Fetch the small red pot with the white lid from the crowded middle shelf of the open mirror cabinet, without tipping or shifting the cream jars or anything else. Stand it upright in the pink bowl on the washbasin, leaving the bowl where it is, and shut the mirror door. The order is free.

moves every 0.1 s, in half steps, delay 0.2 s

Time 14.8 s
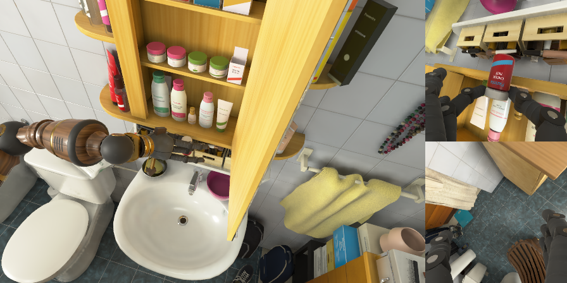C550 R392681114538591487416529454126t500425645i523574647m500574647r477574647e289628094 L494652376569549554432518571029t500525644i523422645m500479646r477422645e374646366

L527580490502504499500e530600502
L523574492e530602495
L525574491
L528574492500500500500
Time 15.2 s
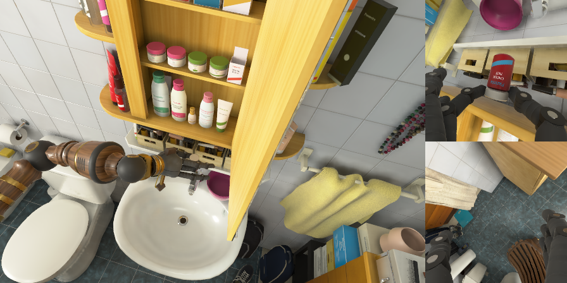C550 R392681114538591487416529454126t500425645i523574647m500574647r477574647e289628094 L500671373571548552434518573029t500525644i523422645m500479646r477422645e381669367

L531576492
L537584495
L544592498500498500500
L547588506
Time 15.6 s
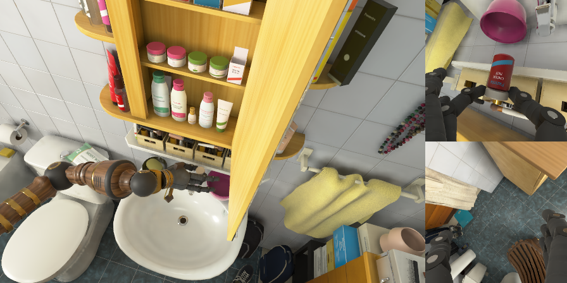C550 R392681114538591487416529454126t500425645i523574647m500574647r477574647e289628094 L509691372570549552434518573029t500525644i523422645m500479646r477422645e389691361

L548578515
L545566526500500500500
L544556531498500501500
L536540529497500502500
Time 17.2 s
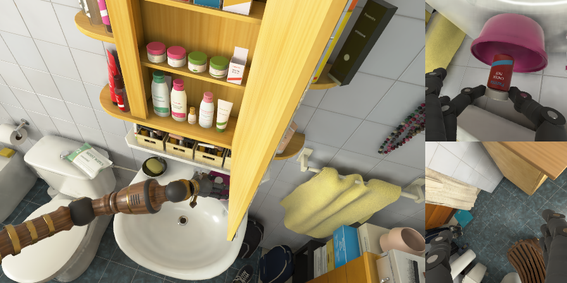C550 R392681114538591487416529454126t500425645i523574647m500574647r477574647e289628094 L530718384569552551433518572029t500525644i523422645m500479646r477422645e406708340

L538556530
L529548522
L519536514
L511526510
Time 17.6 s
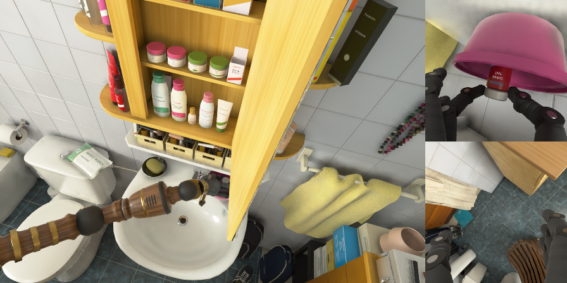C550 R392681114538591487416529454126t500425645i523574647m500574647r477574647e289628094 L537729390569552551434518573029t500524644i523422645m500478647r477422645e416704331

L507522507
L505518504t500494498m500510497
L502508503t500501500m500501500
Lt500502500m500499500
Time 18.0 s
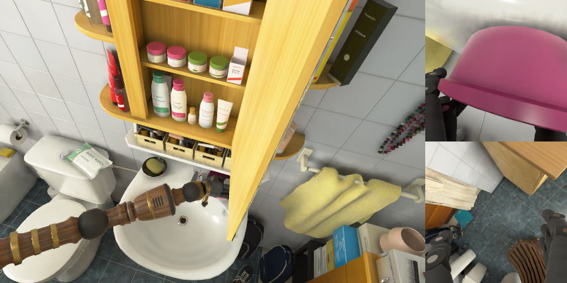C550 R392681114538591487416529454126t500425645i523574647m500574647r477574647e289628094 L540734391569551551434518573030t500524644i523422645m500477647r477422645e420701328

L499506503t500503500m500498500
Lt500504500m500497500
Lt500506500i500495497m500494500r500493496
Lt500504500i500489494m500495500r500486492
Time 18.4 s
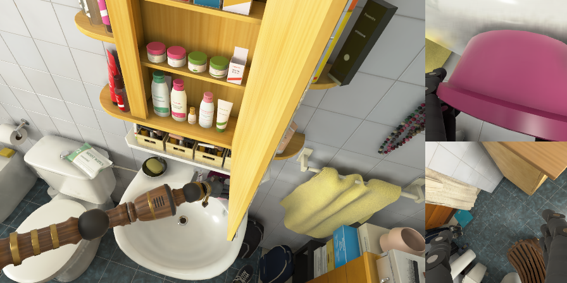C550 R392681114538591487416529454126t500425645i523574647m500574647r477574647e289628094 L540735391569552551434518573036t500528645i523422645m500474647r477422645e420700328

Li500481488r500481489
L500498500r500484490
L496486498i500488491r500489492
L488464493i500492494r500494495
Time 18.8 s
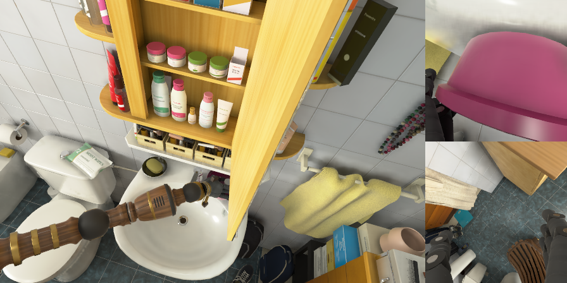C550 R392681114538591487416529454126t500425645i523574647m500574647r477574647e289628094 L539734391569552551434518573043t500531645i523404634m500470647r477402633e420700328

L479446485t500509501m500492500
L470442472r500498498
L468442458503498501500t500507500
L477440431506496501500
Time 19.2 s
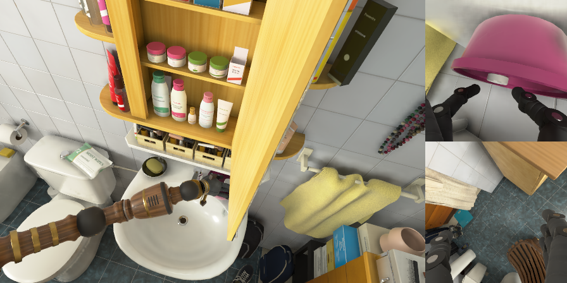C550 R392681114538591487416529454126t500425645i523574647m500574647r477574647e289628094 L535725388569551551433518573054t500536645i523397629m500465647r477398630e413706334

L488438408510492501500r500498498
L494434395511490502500r500497497
L493430390512490504500
L492428388512490504500
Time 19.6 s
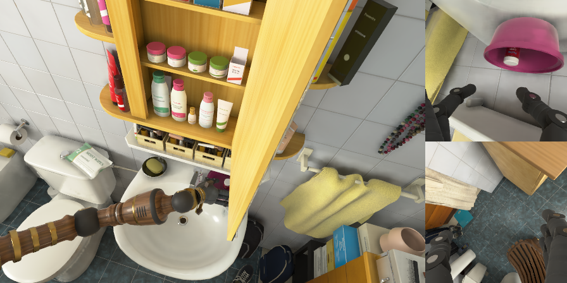C550 R392681114538591487416529454126t500425645i523574647m500574647r477574647e289628094 L531711370566548557430513570059t500539645i523397629m500462647r477400631e412712331

L492428388511490502500
L492428388511490502500
L489428388509490503500
L489428388508490502500
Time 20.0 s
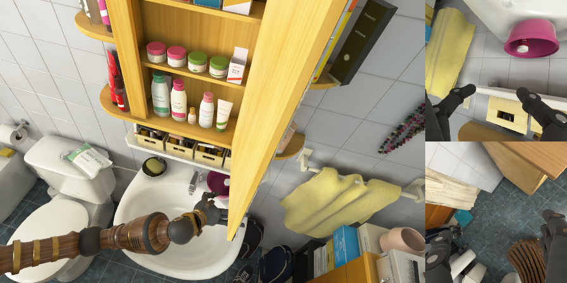C550 R392681114538591487416529454126t500425645i523574647m500574647r477574647e289628094 L528694343560544567424504565060t500539645i523397629m500462647r477400631e420715314

L489426391510490501500
L488424393512490500500
L487422394511490498500
L485418400511490495500
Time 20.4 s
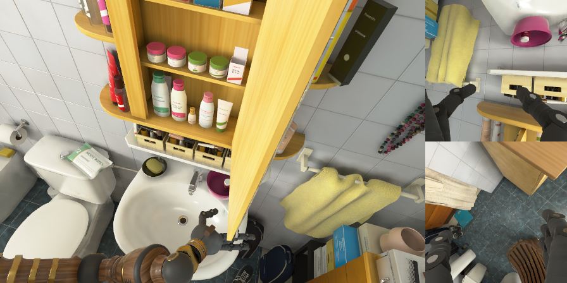C550 R392681114538591487416529454126t500425645i523574647m500574647r477574647e289628094 L526679322555540573420500560060t500539645i523397629m500462647r477400631e428711291

L485412407511490495500
L483404415512490497500
L486396426514490496500
L491388442514488496500
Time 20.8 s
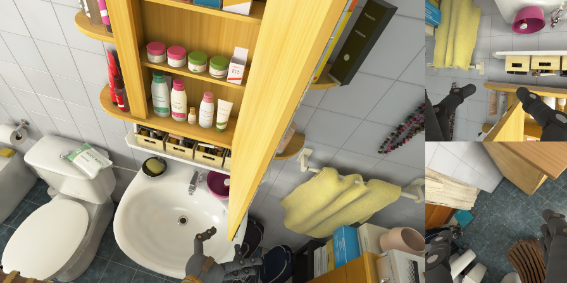C550 R392681114538591487416529454126t500425645i523574647m500574647r477574647e289628094 L522660302551532580416498554060t500539645i523397629m500462647r477400631e432701270

L496380460511488495500
L500376481511488495500
L503374498511488495500
L506378513509488496500
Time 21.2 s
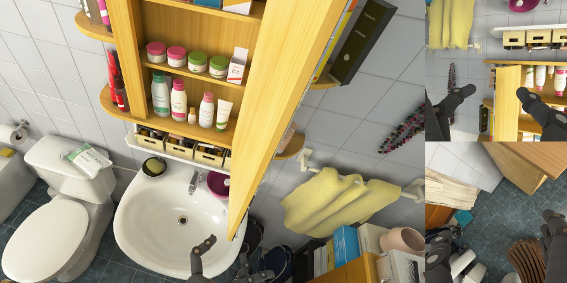C550 R392681114538591487416529454126t500425645i523574647m500574647r477574647e289628094 L521634293544523587411496545060t500539645i523397629m500462647r477400631e435680259

L505388523508490495500
L506410527508494495500
L506436532507496496500
L506466551
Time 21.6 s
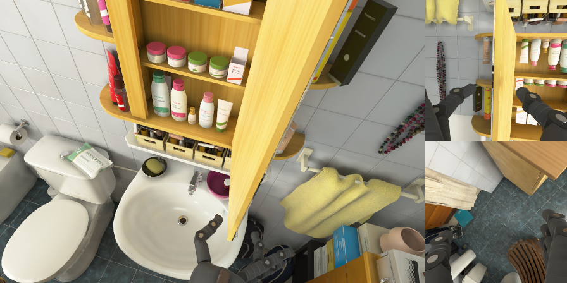C550 R392681114538591487416529454126t500425645i523574647m500574647r477574647e289628094 L522610296537515592408497538060t500539645i523397629m500462647r477400631e435654261

L507486562
L505498559
L503498546502500499500
L501500523
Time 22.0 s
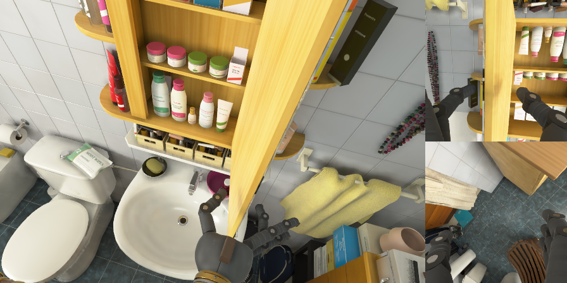C550 R392681114538591487416529454126t500425645i523574647m500574647r477574647e289628094 L523605308536514592407497537060t500539645i523397629m500462647r477400631e436650267

L498498504
hold
hold
L483500504
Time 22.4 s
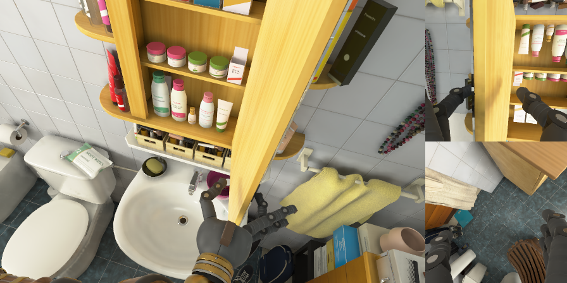C550 R392681114538591487416529454126t500425645i523574647m500574647r477574647e289628094 L523605311536513592407497537060t500539645i523397629m500462647r477400631e436651269

L463498505498500501500
L443498508497498502500
L428496511496496500500
L415496517493494500500
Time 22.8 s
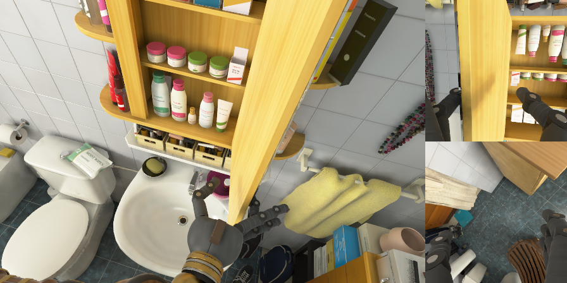C550 R392681114538591487416529454126t500425645i523574647m500574647r477574647e289628094 L514605312535515592407497536061t500539645i523397629m500461647r477400631e437659268

L405498523493494500500
L403498534494494502500
L406498542496494500500
L411496550496494500500
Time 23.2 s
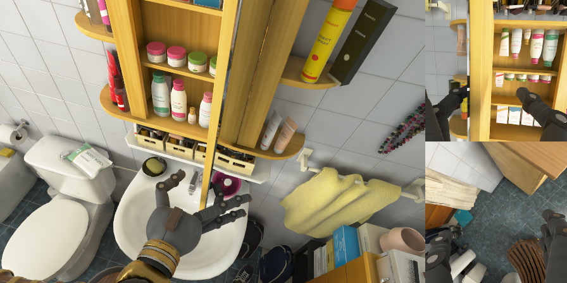C550 R392681114538591487416529454126t500425645i523574647m500574647r477574647e289628094 L496605317533519592406498534061t500539645i523397629m500461647r477400631e438670270

L415496557496494500500
L420496564498494501500
L424498570500494500500
L431498578501494502500
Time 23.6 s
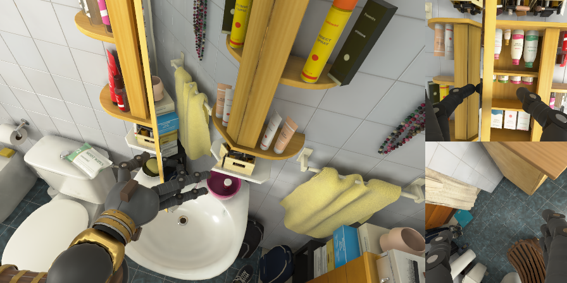C550 R392681114538591487416529454126t500425645i523574647m500574647r477574647e289628094 L477604329530521593405499531060t500539645i523397629m500461647r477400631e439676280

L439498582503494501500
L447498587504496502500
L452498591506496501500
L458498594506496501500
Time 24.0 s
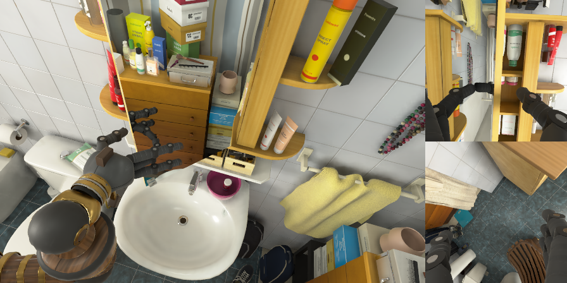C550 R392681114538591487416529454126t500425645i523574647m500574647r477574647e289628094 L464604347527519594404497528060t500539645i523397629m500461647r477400631e437678298

L465498597508496502500
L472498597508496502500
L479498597507498503500
L486498592506500501500
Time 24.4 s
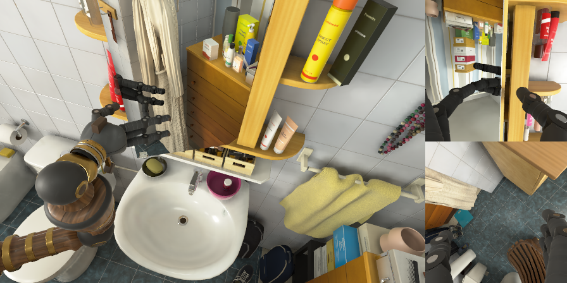C550 R392681114538591487416529454126t500425645i523574647m500574647r477574647e289628094 L456604368524514596403494525060t500539645i523397629m500462647r477400631e429680324

L492498586506500501500
L498498575504502502500
L502498565
L504498554501504502500
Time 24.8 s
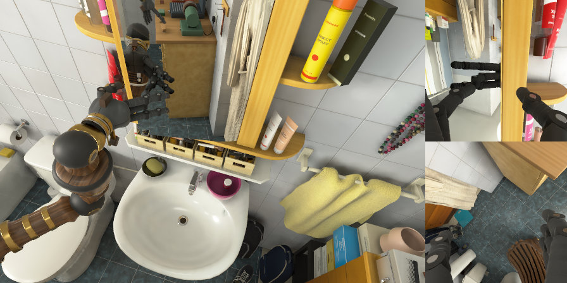C550 R392681114538591487416529454126t500425645i523574647m500574647r477574647e289628094 L455604389524510597403492525060t500539645i523397629m500462647r477400631e416679343

L505498544
L506498534503504501500
L505498526
L503500515501502502500
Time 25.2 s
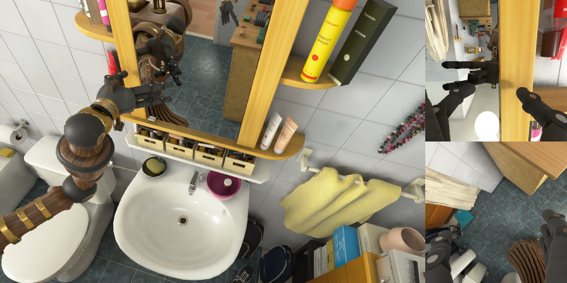C550 R392681114538591487416529454126t500425645i523574647m500574647r477574647e289628094 L456603398526509596404490527060t500539645i523397629m500462647r477400631e409677350

hold
hold
hold
L499500479
L497500452
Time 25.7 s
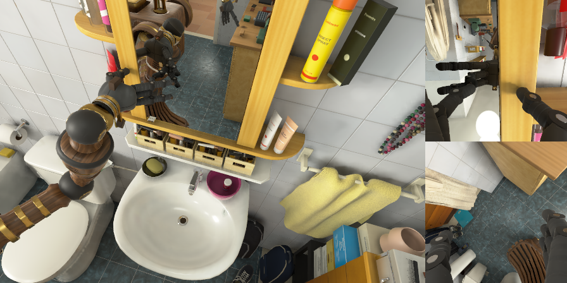C550 R392681114538591487416529454126t500425645i523574647m500574647r477574647e289628094 L456603398526509596404490527060t500539645i523397629m500462647r477400631e407677351

L493500423
L492498410
L492498422
L493500445
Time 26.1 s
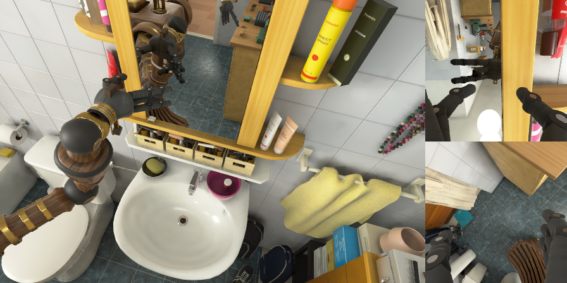C550 R392681114538591486416529454126t500425645i523574647m500574647r477574647e289628094 L455603386527509596404490528060t500540645i523397629m500462647r477400631e416679343

L495500474
hold
hold
L500500500
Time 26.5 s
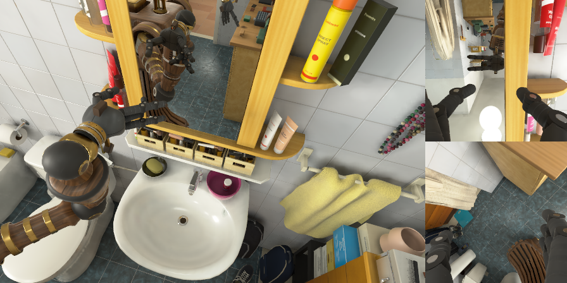C550 R392681114538591487416529454126t500425645i523574647m500574647r477574647e289628094 L454603377527509596404490527060t500540645i523397629m500462647r477400631e420680336

hold
hold
hold
hold
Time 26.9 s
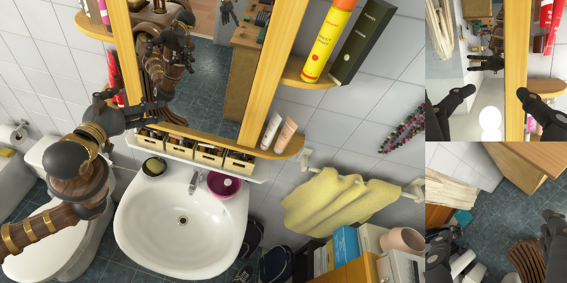C550 R392681114538591487416529454126t500425645i523574647m500574647r477574647e289628094 L454603376526509596404490527060t500540645i523397629m500462647r477400631e421681336

hold
hold
hold
hold
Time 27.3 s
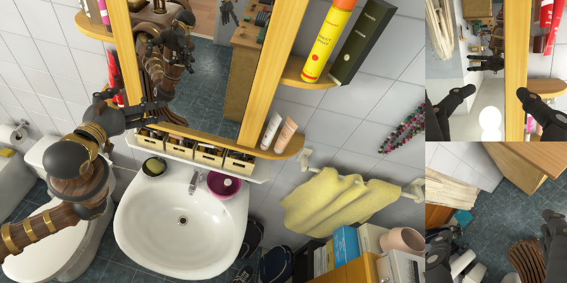C550 R392681114538591487416529454126t500425645i523574647m500574647r477574647e289628094 L454603376526509596404490527060t500540645i523397629m500462647r477400631e421681336

hold
hold
hold
hold
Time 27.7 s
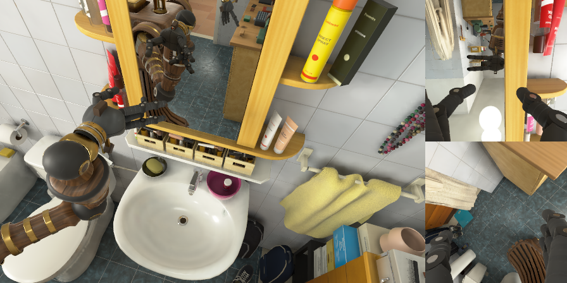C550 R392681114538591487416529454126t500425645i523574647m500574647r477574647e289628094 L454603376526509596404490527060t500540645i523397629m500462647r477400631e421681336

done
